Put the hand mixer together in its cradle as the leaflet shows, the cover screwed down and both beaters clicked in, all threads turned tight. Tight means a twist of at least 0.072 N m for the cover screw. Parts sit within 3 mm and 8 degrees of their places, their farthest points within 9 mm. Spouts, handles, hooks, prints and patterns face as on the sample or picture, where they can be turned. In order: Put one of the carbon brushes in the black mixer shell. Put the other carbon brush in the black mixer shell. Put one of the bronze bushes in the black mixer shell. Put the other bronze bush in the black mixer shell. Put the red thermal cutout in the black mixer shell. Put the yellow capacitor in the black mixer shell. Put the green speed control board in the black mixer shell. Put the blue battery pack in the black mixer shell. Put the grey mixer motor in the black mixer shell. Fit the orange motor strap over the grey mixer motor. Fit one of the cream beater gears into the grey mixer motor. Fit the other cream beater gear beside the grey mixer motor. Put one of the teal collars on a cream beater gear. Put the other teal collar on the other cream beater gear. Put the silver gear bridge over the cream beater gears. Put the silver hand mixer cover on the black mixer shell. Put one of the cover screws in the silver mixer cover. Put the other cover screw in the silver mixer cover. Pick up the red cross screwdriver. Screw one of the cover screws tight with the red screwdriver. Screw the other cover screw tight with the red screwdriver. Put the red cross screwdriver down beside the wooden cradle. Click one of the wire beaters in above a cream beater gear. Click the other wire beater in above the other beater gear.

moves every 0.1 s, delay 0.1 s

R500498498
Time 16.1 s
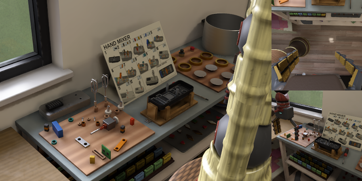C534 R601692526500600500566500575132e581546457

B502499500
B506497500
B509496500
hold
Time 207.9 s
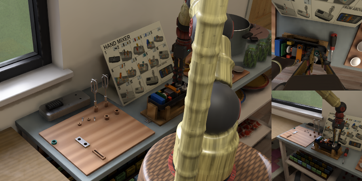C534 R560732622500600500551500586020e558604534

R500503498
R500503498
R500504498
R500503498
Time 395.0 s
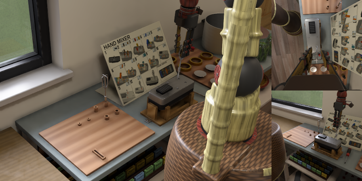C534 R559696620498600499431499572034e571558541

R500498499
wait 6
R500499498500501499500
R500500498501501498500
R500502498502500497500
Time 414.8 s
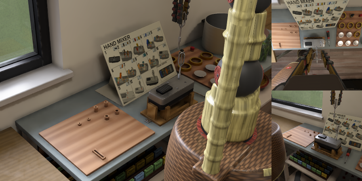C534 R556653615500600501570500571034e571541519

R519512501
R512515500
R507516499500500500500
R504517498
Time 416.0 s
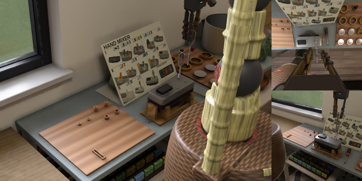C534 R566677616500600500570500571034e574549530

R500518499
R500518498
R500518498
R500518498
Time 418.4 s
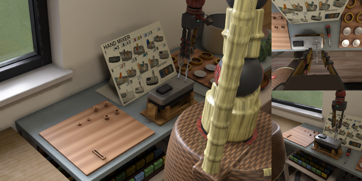C534 R566694616501600499569500572034e573556538

R500504498
R500504498500499500500
R500504498
R500503498
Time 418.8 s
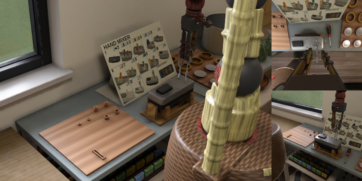C534 R566697616500600499568500573034e573557539

R500504498
R500504498
R500498498
hold
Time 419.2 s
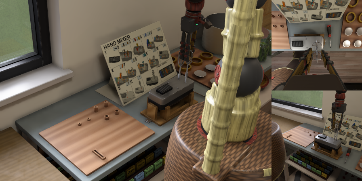C534 R566698616501600499569500573034e573557539

hold
hold
hold
hold
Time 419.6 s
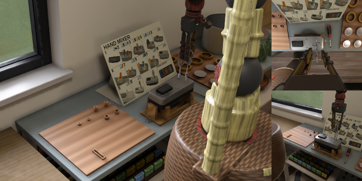C534 R566698616500600499569500573034e573557539

R500496498
R500495499
R500495499
hold
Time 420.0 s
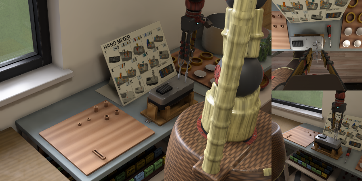C534 R566697616500600499568500573034e573557538

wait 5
R500499499
R501500500
R501501500
R500503500
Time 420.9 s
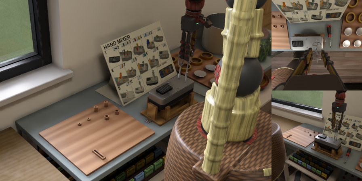C534 R566697616500600499569500573034e573557539

R500504499
R500504498
R500503498
R500503498
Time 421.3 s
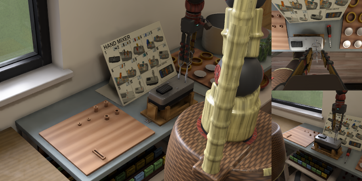C534 R566700616500600499569500573034e573558540

R500504498
R500504498
R500504499
R500504499
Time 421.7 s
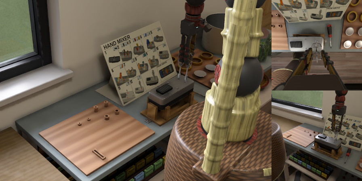C534 R566702616500600499569500573034e573560542

R500504498
R500504498
R500498498
hold
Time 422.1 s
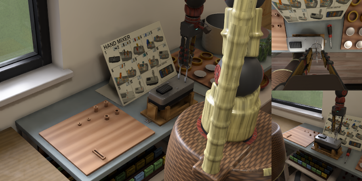C534 R566703616500600499569500573034e573560542

hold
hold
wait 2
R500498498500500500510
R500498498500500500508
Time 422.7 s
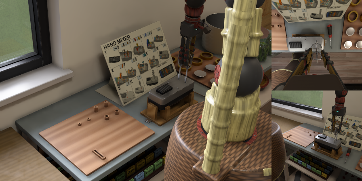C534 R566703616500600499569500573034e573560542

hold
hold
hold
hold
hold
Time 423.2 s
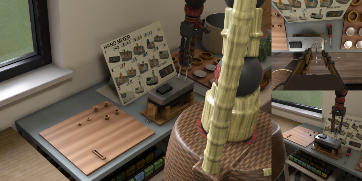C534 R566703616500600499568500573043e573560542

hold
hold
R500491499
R500483499
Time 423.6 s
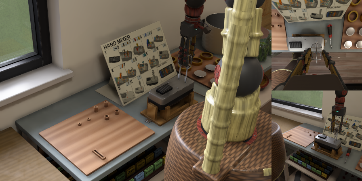C534 R566703616500600499568500573043e573560542

R500475498501500500500
R501473497
R504479494
R506490491
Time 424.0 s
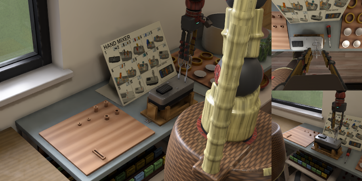C534 R566694616500600500568499573043e573554536

R504497492
hold
R500498499
hold
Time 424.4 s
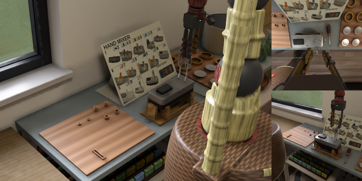C534 R568693614500600500569500573043e574554535

hold
hold
R501498498500500501460
R500498498500500501460
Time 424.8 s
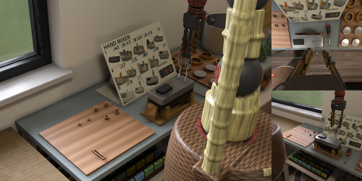C534 R568692614500600500569500573043e574554535

R500499499501500500460
hold
R500498498
R500497498500500500461
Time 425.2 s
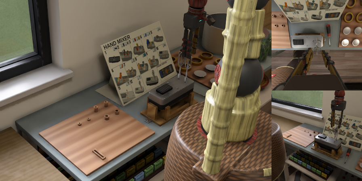C534 R568693614500600500569500573032e574554535

hold
hold
hold
hold
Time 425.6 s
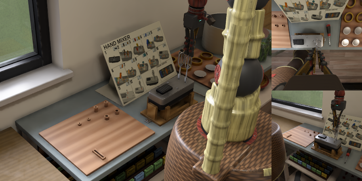C534 R568692614500600500569500573000e574554535

hold
hold
hold
hold
